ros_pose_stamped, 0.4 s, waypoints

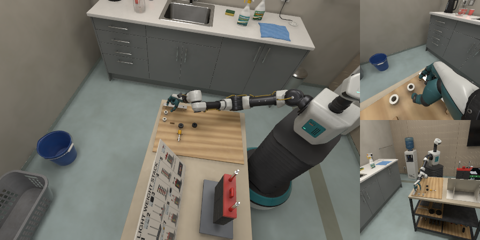R 556 -698 67, 52 -10 -85, -19 -98 0, 29, tips 15 16 124, 15 77 125, 6 44 73, -10 40 66, -21 39 59. Base. Camera 1082 -50 1048, -42 -43 -80, -78 63 7
pose: {position: {x: 0.5563, y: -0.6983, z: 0.0674}, orientation: {x: 0.956, y: -0.093, z: 0.275, w: 0.027}}
gripper: {position: 0.0294}
thumb: {thumb_x: 0.0149, thumb_y: 0.0158, thumb_z: 0.1241}
index: {index_x: 0.0152, index_y: 0.0768, index_z: 0.1253}
middle: {middle_x: 0.0060, middle_y: 0.0437, middle_z: 0.0735}
ring: {ring_x: -0.0097, ring_y: 0.0402, ring_z: 0.0655}
little: {little_x: -0.0211, little_y: 0.0389, little_z: 0.0591}
base: {forward: 0.0000, left: 0.0000, turn_left: 0.000}

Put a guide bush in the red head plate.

pose: {position: {x: 0.5605, y: -0.6991, z: 0.0591}, orientation: {x: 0.957, y: -0.093, z: 0.275, w: 0.027}}
gripper: {position: 0.0284}
thumb: {thumb_x: 0.0151, thumb_y: 0.0172, thumb_z: 0.1245}
index: {index_x: 0.0150, index_y: 0.0762, index_z: 0.1255}
middle: {middle_x: 0.0060, middle_y: 0.0437, middle_z: 0.0745}
ring: {ring_x: -0.0097, ring_y: 0.0402, ring_z: 0.0665}
little: {little_x: -0.0211, little_y: 0.0396, little_z: 0.0596}
base: {forward: -0.0001, left: -0.0001, turn_left: 0.000}
